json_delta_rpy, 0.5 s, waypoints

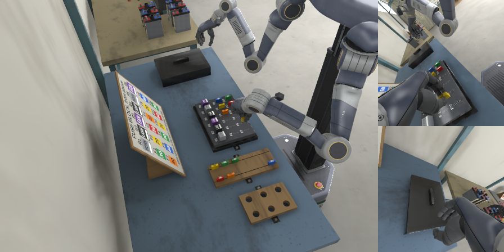R 383 -450 167, 0 1 -100, 83 -56 0, 30, tips 15 25 124, 21 69 125, 4 69 125, -12 70 122, -28 72 109. L 392 68 112, 0 -1 -100, 2 100 -1, 4, tips 15 -38 124, 24 -57 125, 7 -56 125, -10 -42 56, -22 -42 51. Base. Camera 785 795 993, -13 -65 -75, -95 29 -8

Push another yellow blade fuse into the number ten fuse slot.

{"right": {"position": {"x": 0.2, "y": -0.3, "z": 0.5}, "rotation": {"roll": 0.0, "pitch": 0.0, "yaw": 0.5}, "thumb": {"thumb_x": 0.1, "thumb_y": 0.1, "thumb_z": -0.3}, "index": {"index_x": -0.1, "index_y": 0.1, "index_z": 0.3}, "middle": {"middle_x": 0.0, "middle_y": -0.6, "middle_z": 0.2}, "ring": {"ring_x": 0.0, "ring_y": 0.0, "ring_z": 0.1}, "little": {"little_x": 0.1, "little_y": -0.1, "little_z": 0.0}}, "left": {"position": {"x": -6.3, "y": -109.3, "z": -13.9}, "rotation": {"roll": 0.3, "pitch": -0.4, "yaw": 1.2}, "grip": 0.00, "thumb": {"thumb_x": 2.8, "thumb_y": -19.6, "thumb_z": -8.6}, "index": {"index_x": -2.6, "index_y": 9.5, "index_z": -3.8}, "middle": {"middle_x": -1.0, "middle_y": 10.8, "middle_z": -5.1}, "ring": {"ring_x": -0.2, "ring_y": 0.7, "ring_z": 0.4}, "little": {"little_x": 0.7, "little_y": 0.9, "little_z": 0.9}}, "base": {"forward": -0.4, "left": -0.1, "turn_left": 0.0}}
